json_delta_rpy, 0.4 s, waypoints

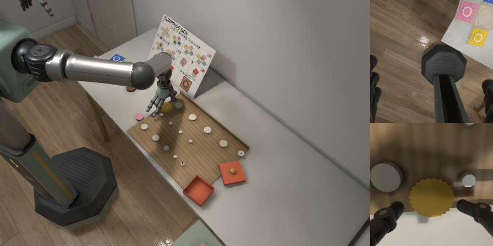R 423 -523 45, 0 0 -100, -91 41 0, 64, tips 0 -44 143, 23 100 131, 0 38 140, -23 102 129. L 450 182 396, 0 0 -100, 0 -100 0, 126, tips 0 76 145, 23 -74 147, 0 -74 147, -23 -74 147. Base. Camera -424 -1011 1252, 53 23 -82, 42 -91 1

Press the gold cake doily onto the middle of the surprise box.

{"right": {"position": {"x": -0.5, "y": 0.6, "z": 0.2}, "rotation": {"roll": 0.1, "pitch": 0.1, "yaw": -0.1}, "grip": 0.42, "thumb": {"thumb_x": 0.0, "thumb_y": 8.4, "thumb_z": -2.8}, "index": {"index_x": 0.0, "index_y": 0.5, "index_z": -0.6}, "middle": {"middle_x": 0.0, "middle_y": -9.7, "middle_z": -1.9}, "ring": {"ring_x": 0.0, "ring_y": -1.3, "ring_z": 1.7}}, "left": {"position": {"x": -0.5, "y": 0.2, "z": 0.1}, "rotation": {"roll": 0.0, "pitch": 0.1, "yaw": 0.0}}, "base": {"forward": 0.2, "left": 0.0, "turn_left": 0.0}}
